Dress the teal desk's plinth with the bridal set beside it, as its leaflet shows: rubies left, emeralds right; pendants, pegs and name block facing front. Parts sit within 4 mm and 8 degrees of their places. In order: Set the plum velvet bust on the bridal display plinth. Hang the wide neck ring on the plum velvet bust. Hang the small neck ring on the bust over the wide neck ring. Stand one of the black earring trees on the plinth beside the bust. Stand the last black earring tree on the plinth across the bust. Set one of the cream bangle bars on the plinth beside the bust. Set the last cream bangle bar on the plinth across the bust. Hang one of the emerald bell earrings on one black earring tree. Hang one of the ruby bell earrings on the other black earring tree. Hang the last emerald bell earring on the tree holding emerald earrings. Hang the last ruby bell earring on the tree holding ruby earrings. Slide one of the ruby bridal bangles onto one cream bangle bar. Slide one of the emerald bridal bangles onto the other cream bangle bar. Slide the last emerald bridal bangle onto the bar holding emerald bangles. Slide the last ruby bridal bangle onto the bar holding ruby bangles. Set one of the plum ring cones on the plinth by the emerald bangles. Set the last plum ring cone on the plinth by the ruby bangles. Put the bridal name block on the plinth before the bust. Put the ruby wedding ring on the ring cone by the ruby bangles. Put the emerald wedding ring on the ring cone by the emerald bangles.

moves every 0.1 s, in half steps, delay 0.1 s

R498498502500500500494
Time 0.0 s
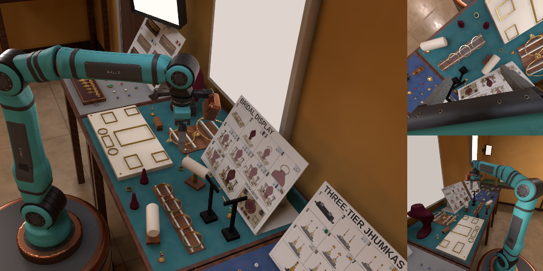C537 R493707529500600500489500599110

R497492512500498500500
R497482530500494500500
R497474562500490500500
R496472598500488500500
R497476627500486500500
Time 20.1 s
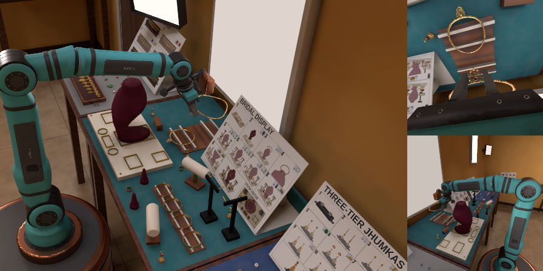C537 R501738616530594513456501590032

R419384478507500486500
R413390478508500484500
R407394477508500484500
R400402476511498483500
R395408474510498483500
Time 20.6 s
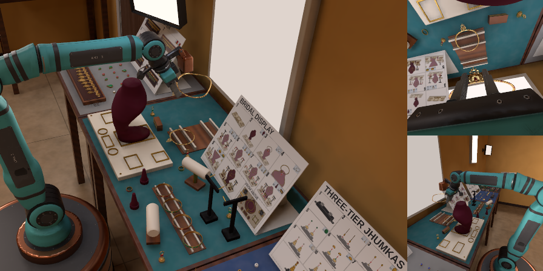C537 R482714612542589519456501590032

R388420474511500481500
R382430473509500482500
R375444472509500482500
R371458473509498482500
R368482474509498486500
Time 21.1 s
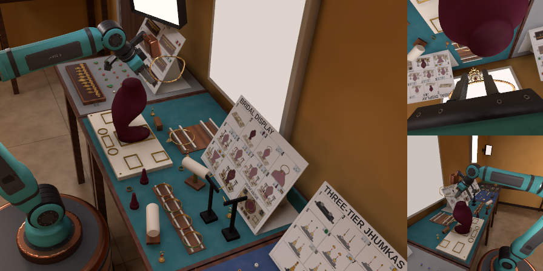C537 R456700606554581525456501590032

R367506475507500490500
R375538478504500496500
R390566484
R422590491
R453600497
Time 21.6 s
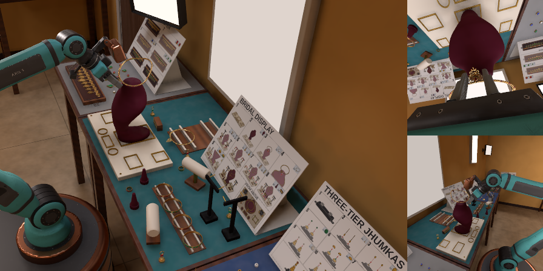C537 R430708601558577528456500590032

R479588501
R492564503500500500500
R498534504
hold
hold
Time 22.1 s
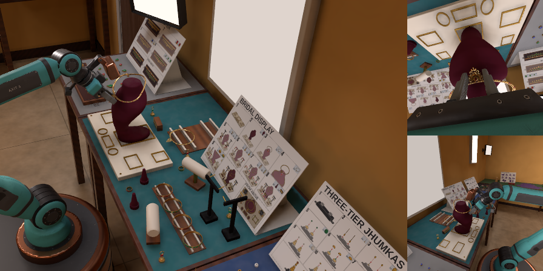C537 R428722601558577528456500590032

hold
hold
hold
R501500503
R503500504
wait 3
R499514502499498502500
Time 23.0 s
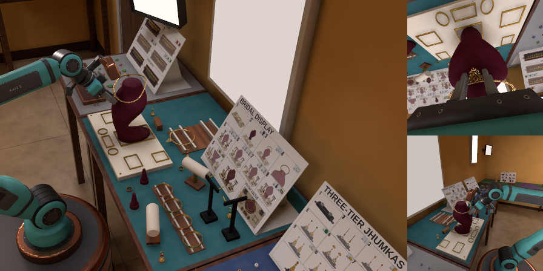C537 R428722602557577528456500590032

R499528502498498504500
R499538502498498504500
R497534501498498504500
R497528501500498504500
R499524502
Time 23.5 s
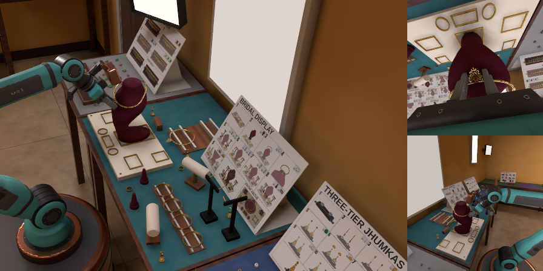C537 R428729601555579528454500589032

R499514502499498502500
hold
R499502502
hold
hold
R501500503502500501510
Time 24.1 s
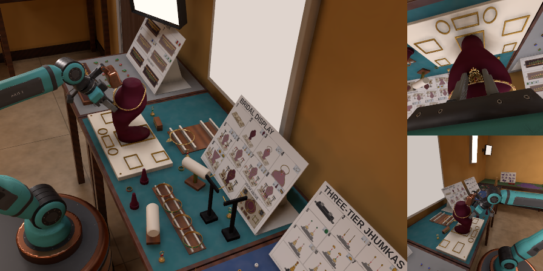C537 R428730601554579528454500589032

hold
hold
R499500502
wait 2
R490486497
R485468494
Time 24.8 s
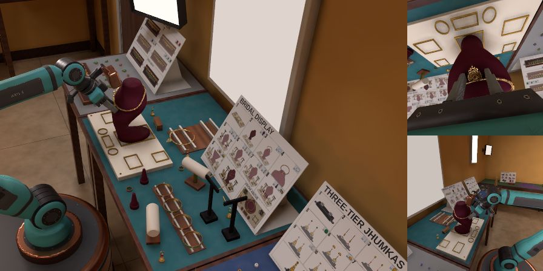C537 R428731602554579529454499589042

R488440496
R504418505499500502500
R530400520496500507500
R554392535493500514500
R582402547487500520500
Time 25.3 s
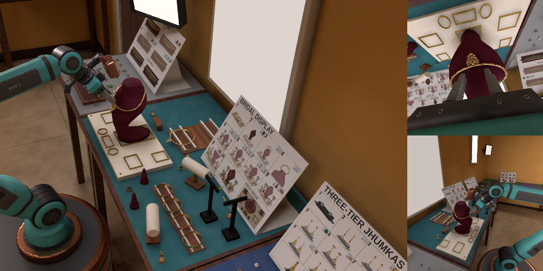C537 R428715602552580528454499589042

R603426553483500527540
R620464551481500533540
R630498545482500536540
R630534531482502536538
R628560519482502534500
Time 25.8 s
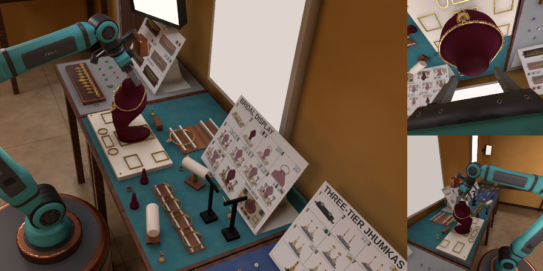C537 R452704612533593518454499589101

R615584508483502529500
R606598500484500528500
R591610493485500526500
R584616489487500525500
R574624486489500521500
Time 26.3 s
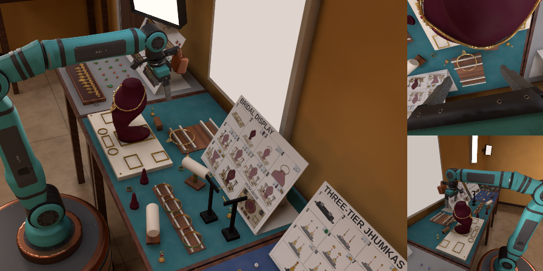C537 R477724614510599505455500589110

R568628485491500518500
R556626486
R548616489
R534594490
R523566494
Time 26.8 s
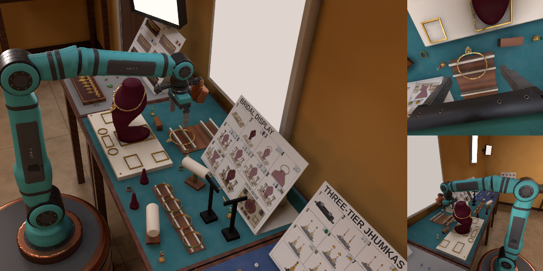C537 R491752611500600500455500589110

R513536496
hold
hold
hold
hold
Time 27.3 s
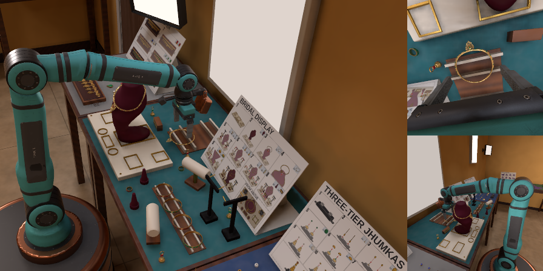C537 R493759611500600500455500589110

hold
R496498498
R496496498
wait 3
R497514496500504500500
R498528495500506500500
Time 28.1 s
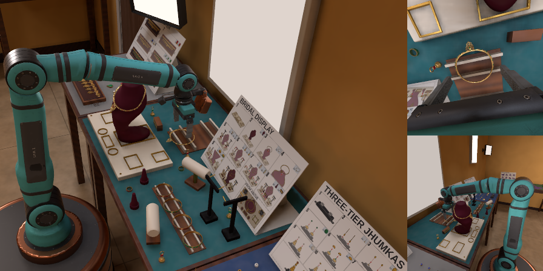C537 R493759610500600500455500589110

R498544495
R499546497
R498542499
R498532499
hold
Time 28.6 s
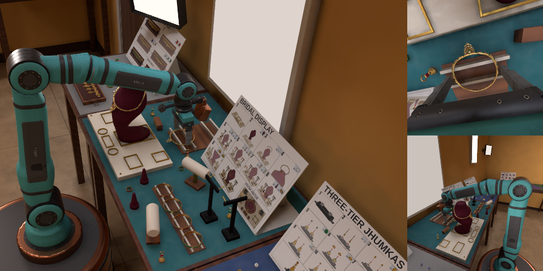C537 R493769610500600500457500590110

R498504499
hold
R498498499500500500460
R498498499500500500460
R498498499500500500460
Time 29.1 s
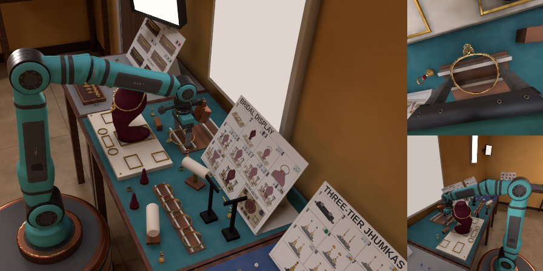C537 R493770610500600500457500590101

R498498499500500500490
R498498499500500500490
R498498499500500500490
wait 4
R498484499
R498466499
R498438499
R498420499
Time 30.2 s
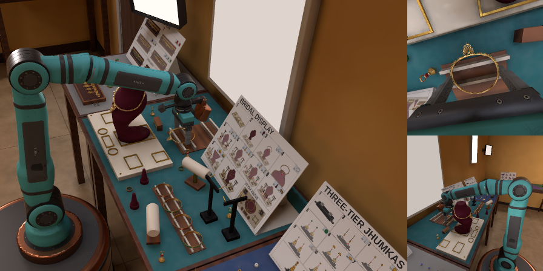C537 R493765610500600500457500590101

R499420497
R499434497
R499460497
hold
hold
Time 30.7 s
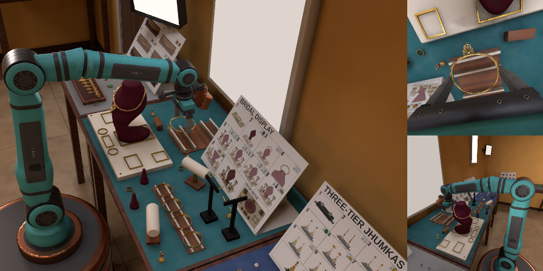C537 R493753610500600500457500590101

hold
R493478497
R487456494
R481420489
R474394485
R466374484
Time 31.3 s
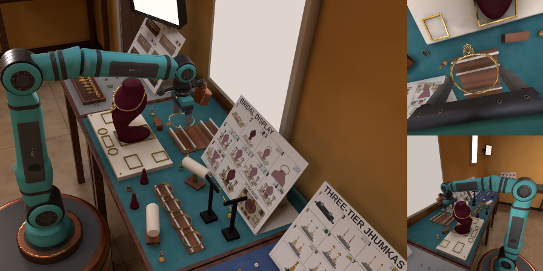C537 R491744609500600500457500590101

R455364483
R446364483
R436368485
R426376489502500496500
R412386494504500491500
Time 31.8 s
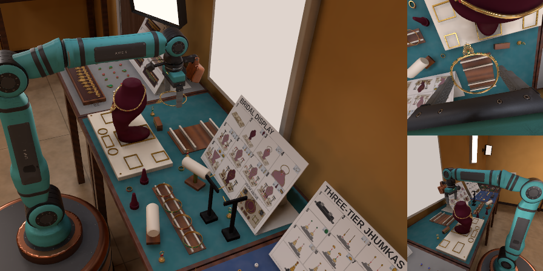C537 R480715605501600500457500590101

R396402499509500482500
R384420507512498475500
R376452514515498469500
R376484518517498468500
R395520520517498470500
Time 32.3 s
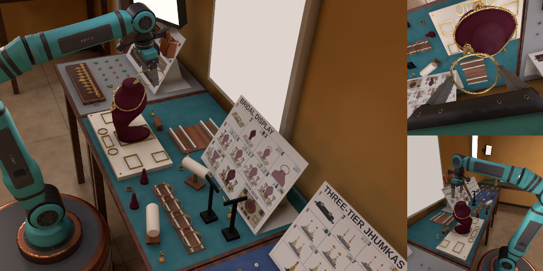C537 R457698607517598508456501590101

R422542518515498474500
R458554513511500483500
R481550506
R495534502
hold
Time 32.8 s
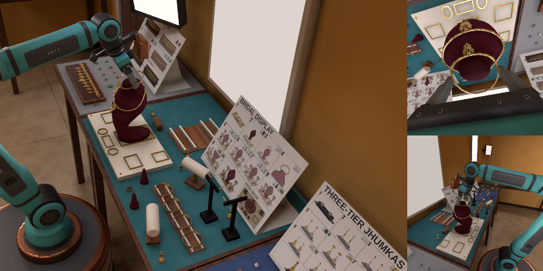C537 R444707610532594516456500590101

R500502500
hold
hold
R498510499
R496520498
R496528498
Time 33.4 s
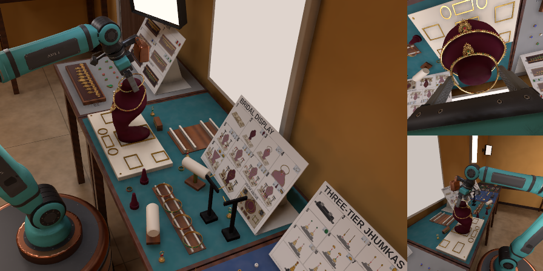C537 R444709610531594516456500590101

R496526498
R496522498
R496518498
R498512499
hold
